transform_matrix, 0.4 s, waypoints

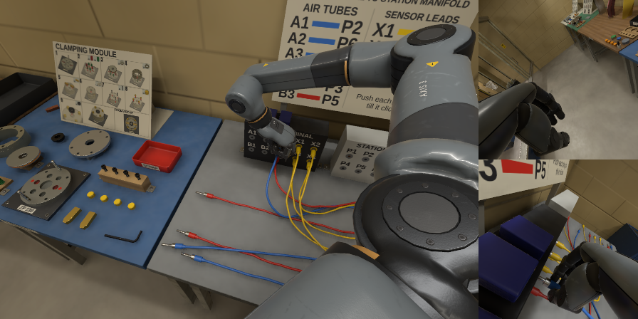R 444 -421 110, 8 -9 -99, -80 -60 -1, 9, tips 17 32 123, 25 59 125, 6 56 125, -13 40 67. L 246 523 510, 0 1 -100, -68 -73 -1, 22, tips 16 -28 124, 25 -66 124, 6 -66 124, -13 -40 66. Base. Head -35 48. Camera 114 -45 611, 55 -38 -74, -57 -82 0
right matrix: 0.592 -0.803 0.076 0.444 -0.798 -0.596 -0.085 -0.421 0.113 -0.010 -0.993 0.110; gripper: 0.009; thumb: 0.017 0.032 0.123; index: 0.025 0.059 0.125; middle: 0.006 0.056 0.125; ring: -0.013 0.040 0.067
left matrix: 0.729 -0.684 0.004 0.246 -0.684 -0.729 0.013 0.523 -0.006 -0.012 -1.000 0.510; gripper: 0.022; thumb: 0.016 -0.028 0.124; index: 0.025 -0.066 0.124; middle: 0.006 -0.066 0.124; ring: -0.013 -0.040 0.066
base: 0.000 0.000 0.000
head: -0.610 0.839

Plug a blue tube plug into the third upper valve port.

right matrix: 0.592 -0.803 0.075 0.444 -0.798 -0.596 -0.085 -0.421 0.113 -0.010 -0.994 0.109; gripper: 0.000; thumb: 0.019 0.055 0.115; index: 0.024 0.049 0.121; middle: 0.006 0.045 0.120; ring: -0.013 0.041 0.062
left matrix: 0.729 -0.684 0.004 0.246 -0.684 -0.729 0.013 0.524 -0.006 -0.012 -1.000 0.510; middle: 0.006 -0.066 0.125
